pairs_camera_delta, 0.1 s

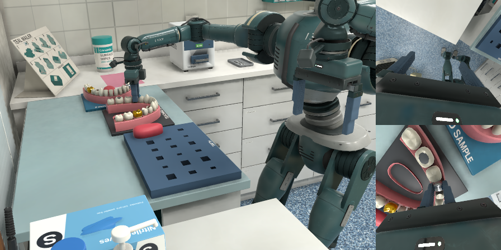R -206 -109 1454, 3 92 39, 10 -39 92, 22. L 261 -15 718, 3 92 40, -52 -32 79, 110. Base. Camera 530, -3 -92 -40

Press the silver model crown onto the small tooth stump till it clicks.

R: position x=+0 y=+1 z=+0 rotation rx=+0.4 ry=+0.1 rz=-0.2 grip=+39 | L: position x=+0 y=+0 z=+0 | base forward=+0 left=+0 turn_left=+0.0
